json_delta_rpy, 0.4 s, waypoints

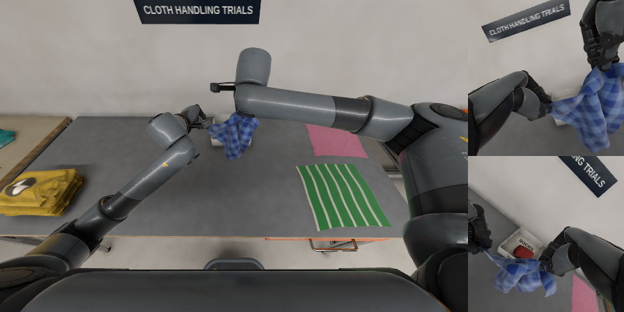R 602 -21 1121, 9 0 -100, 100 3 9, 0, tips 15 38 124, 24 50 125, 6 51 126, -13 48 121. L 582 105 1066, 37 -33 -87, -93 -20 -32, 0, tips 16 -40 123, 24 -50 125, 6 -46 124, -13 -47 121. Base. Head 0 52. Camera 126 0 1459, 62 0 -79, 0 -100 0

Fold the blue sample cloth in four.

{"right": {"position": {"x": -1.3, "y": -12.6, "z": -1.2}, "rotation": {"roll": 0.3, "pitch": -2.0, "yaw": 7.1}, "thumb": {"thumb_x": 7.1, "thumb_y": 40.4, "thumb_z": -20.7}, "index": {"index_x": -1.9, "index_y": -21.2, "index_z": -10.8}, "middle": {"middle_x": 0.0, "middle_y": -15.2, "middle_z": -8.0}, "ring": {"ring_x": 0.0, "ring_y": 0.4, "ring_z": 0.0}}, "left": {"position": {"x": 5.4, "y": -2.5, "z": 21.1}, "rotation": {"roll": 7.3, "pitch": 3.6, "yaw": -10.6}, "thumb": {"thumb_x": 6.2, "thumb_y": -35.4, "thumb_z": -20.0}, "index": {"index_x": -2.0, "index_y": 24.1, "index_z": -12.1}, "middle": {"middle_x": 0.0, "middle_y": 9.8, "middle_z": -5.7}, "ring": {"ring_x": -0.5, "ring_y": 0.1, "ring_z": 0.0}}, "head": {"pan": 0.1, "tilt": 0.0}}
